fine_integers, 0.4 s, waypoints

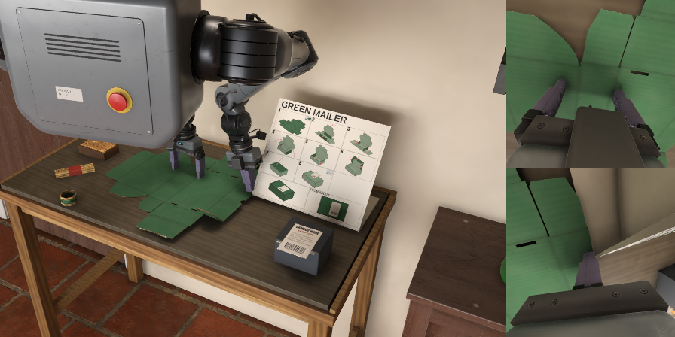R 458 -157 50, -7 -24 -97, -28 -93 25, 0. L 530 70 30, 2 -2 -100, -32 -95 1, 92. Base. Camera -844 -468 927, 83 19 -52, 24 -97 2
45838,-15706,5037,28606,-4288,-481,0,53039,6968,3028,30853,-5056,288,9197,0,0,0

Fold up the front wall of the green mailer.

44851,-18074,5160,27961,-4301,-652,0,51765,8225,806,31022,-4843,-79,9400,3,-1,0
